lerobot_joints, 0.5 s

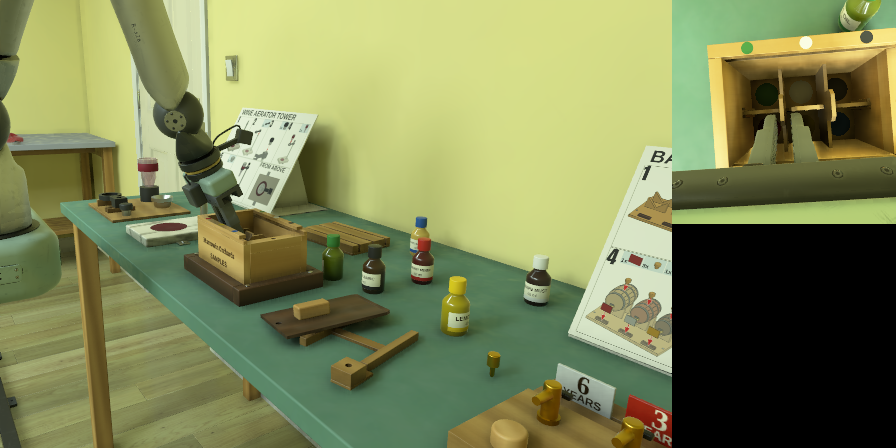R joints 51 21 31 144 9 -6 -33, 410 -111 83, 42 1 -91, 0 -100 -1, 14. Torso joints 520. Camera -11 -947 332, 60 77 -24, 79 -61 3
{"j1.pos": 51.3, "j2.pos": 21.3, "j3.pos": 31.4, "j4.pos": 144.4, "j5.pos": 8.9, "j6.pos": -5.5, "j7.pos": -33.0, "grip.pos": 13, "t1.pos": 520.5}

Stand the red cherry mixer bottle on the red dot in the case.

{"j1.pos": 60.0, "j2.pos": 12.9, "j3.pos": 39.2, "j4.pos": 138.1, "j5.pos": 8.4, "j6.pos": 9.4, "j7.pos": -30.4, "grip.pos": 13, "t1.pos": 520.4}
